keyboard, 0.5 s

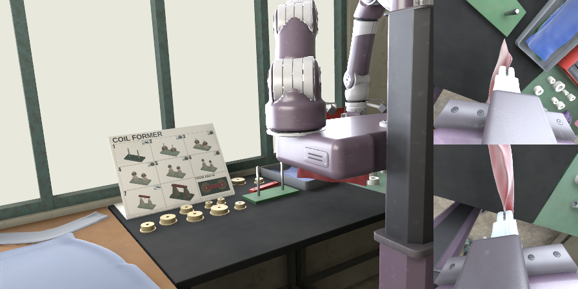R 442 269 1229, 0 100 -1, 52 1 85, 2. L 297 269 1323, 4 98 20, 51 -19 84, 2. Base. Camera 460, -1 18 98, 100 7 0

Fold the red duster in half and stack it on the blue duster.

R> d3 w31 e14 x2 L> d30 w63 i4 e14 l2 x2
